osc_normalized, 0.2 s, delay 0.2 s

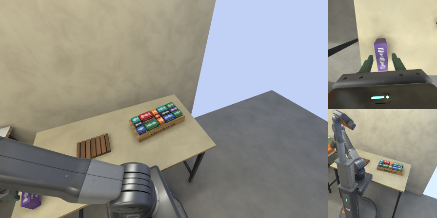R 323 456 81, 0 0 -100, 12 -99 0, 55. Base. Camera -96 -33 769, 64 -32 -70, -44 -90 0

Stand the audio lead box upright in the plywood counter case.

[0.000, 0.000, 0.000, 0.000, 0.000, 0.000, 0.45, 0.000, 0.000, 0.000]
